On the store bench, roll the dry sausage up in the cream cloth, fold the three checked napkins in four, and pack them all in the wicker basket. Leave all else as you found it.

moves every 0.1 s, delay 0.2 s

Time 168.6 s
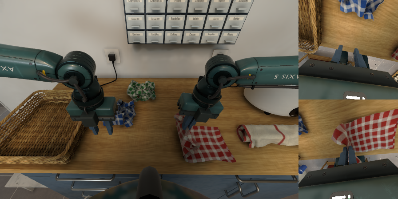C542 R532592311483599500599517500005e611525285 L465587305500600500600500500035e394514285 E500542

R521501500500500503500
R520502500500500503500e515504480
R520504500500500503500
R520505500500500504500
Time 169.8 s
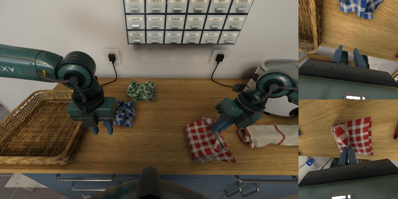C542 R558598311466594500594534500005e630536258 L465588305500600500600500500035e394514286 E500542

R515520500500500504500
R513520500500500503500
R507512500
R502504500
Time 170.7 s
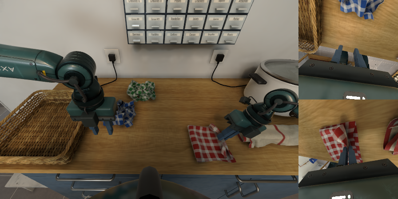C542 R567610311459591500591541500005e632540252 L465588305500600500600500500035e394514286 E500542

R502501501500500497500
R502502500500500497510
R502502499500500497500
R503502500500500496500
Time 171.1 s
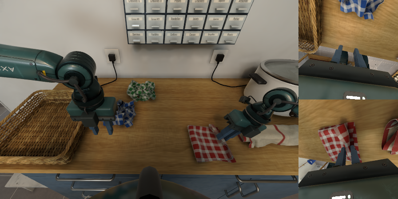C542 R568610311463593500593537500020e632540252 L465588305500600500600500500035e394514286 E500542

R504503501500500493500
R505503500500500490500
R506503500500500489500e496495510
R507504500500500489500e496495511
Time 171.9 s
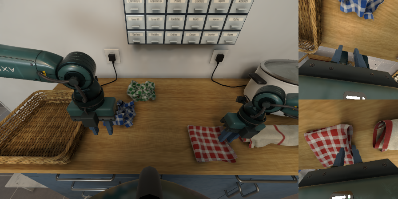C542 R573613311487599500599513500024e630538258 L465588305500600500600500500035e394514286 E500542

R510500500500501492500
R509498500500500493500
R506495500
R504492499
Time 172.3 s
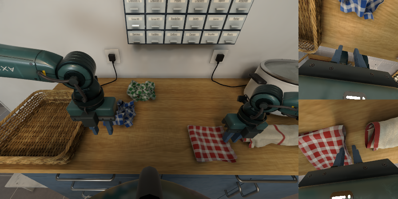C542 R578612311499600500600501499024e629537259 L465588305500600500600500500035e394514286 E500542

R501487499
R498484500500501500500
R493480500500507500500
R489477500499514500500
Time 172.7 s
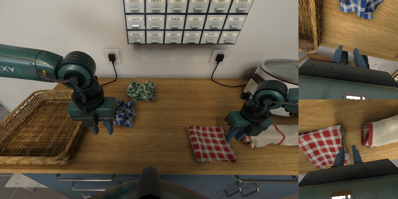C542 R578607311500600501600500499024e630536258 L465588305500600500600500500035e394514286 E500542

R486474500499517500500
R486474500500516500500
R491483500500510500500
hold
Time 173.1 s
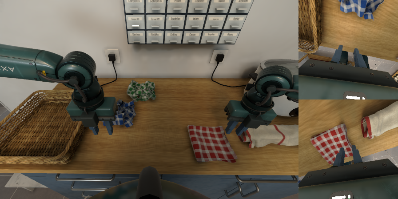C542 R574598311500600500598500479024e629534260 L465588305500600500600500500035e394514286 E500542

hold
hold
R483500507500498500500e491491517 L494500510
R467499513500496500503e482488533 L489500519
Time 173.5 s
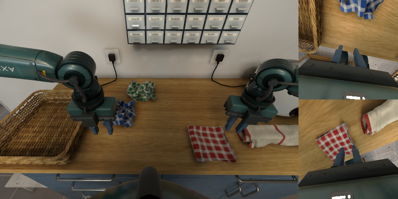C542 R572595311500600500596500474024e628532261 L465588305500600500600500500035e394514286 E500542

R460498516500495500500 L486501523
R461499515500496500500 L487500523
R461499515500496500500 L487500522
R461498515500495501505 L487500523
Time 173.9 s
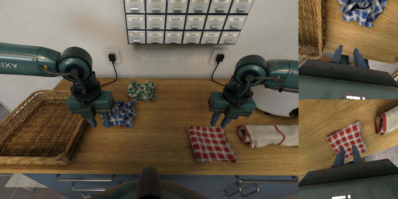C542 R559595316500600500598500479024e622529273 L460588313500600500600500500035e392515285 E500542

R461498515500495501500 L487500523
R461498515501496500500e468495528 L487500523
R461499515501496500500e466494526 L487500523
R462499515500496500500e466496523 L487500523
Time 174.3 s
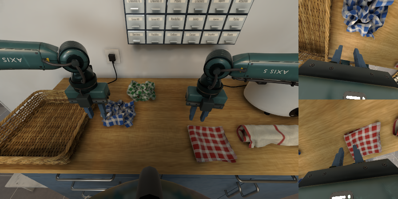C542 R540594324500600500599500486029e605527290 L454588324500600499600500500035e391518285 E500542

R462499515500496501500e466499521 L488500522
R461498515500496501503 L488500522501500500497
R461498515500495500500 L487500523
R462499515500495500504 L487500523
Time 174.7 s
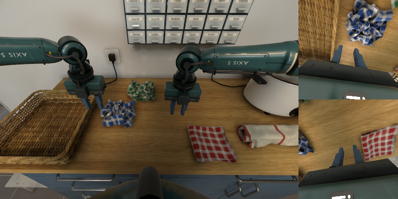C542 R525593329500600500600500491029e594526298 L449588333500600500600500500035e391519285 E500542

R462499515501496501500 L487500523e505500504
R465498514501496501500 L488500521
R479499508 L492499513
R492500503
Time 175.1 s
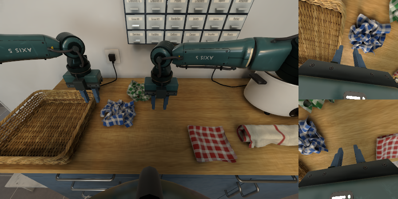C542 R508593336500600500600500498033e578526305 L443588343500600500600500500032e393520287 E500542

R500500500500500500500
hold
R498500499 L499500499
R485504495 L495500495
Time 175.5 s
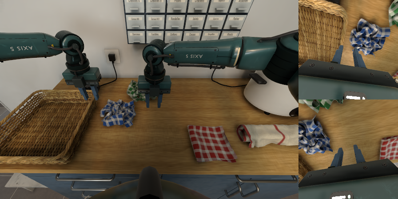C542 R505592337500600500600500500033e572527306 L442587345500600500600500500032e393520288 E500542

R472507489 L492500491
R467509487 L490500490
R469510489500500500503 L491500491
R473512492e475504502 L494500494
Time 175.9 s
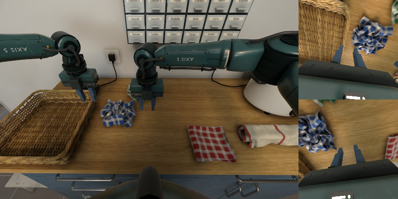C542 R497594334500600500600500500033e567528307 L440587343500600500600500500032e391520286 E500542

R476514494500500500504 L497500496
R478514497
R481514498
R489509499
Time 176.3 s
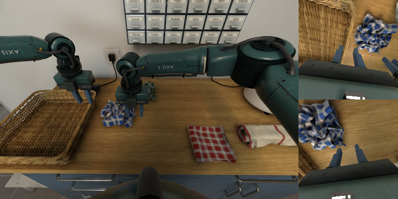C542 R484601331500600500600500500040e554531308 L437588340500600500600500500032e388521283 E500542

L500500500
hold
hold
R498503499500504500497
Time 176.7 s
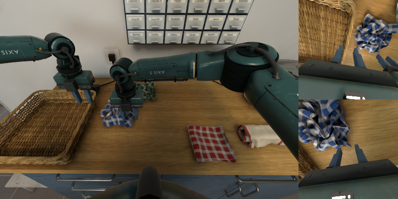C542 R481603331500600500600500500040e551533308 L437588340500600500600500500032e388520283 E500542

R497507497500508500494
R497509495500509500500
R497508495500508500500
R498505497500505500500
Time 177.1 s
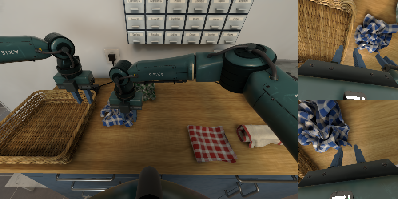C542 R480605330500600500600500492034e550534308 L437588340500600500600500500032e388521283 E500542

R500502499
hold
hold
R500510500
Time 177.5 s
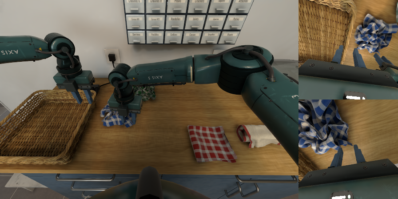C542 R480607329500600500599500486034e550534308 L437588340500600500600500500032e388521283 E500542

R500518500
R500517500
R500512500
R500509500
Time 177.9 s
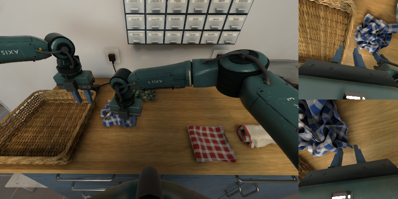C542 R480612329500600500599500486034e549538308 L437588340500600500600500500032e388521283 E500542

R500508500
R500505500
hold
R500501500
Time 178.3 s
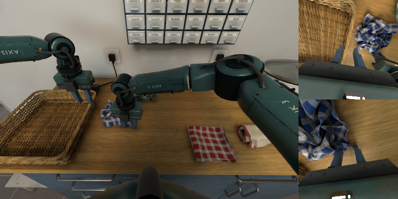C542 R480616329500600500599500486034e549539308 L437588340500600500600500500032e388521283 E500542

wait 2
R499501500500500500495
R499501500500500500490
R499501500
R499501500500500500493
R499501500
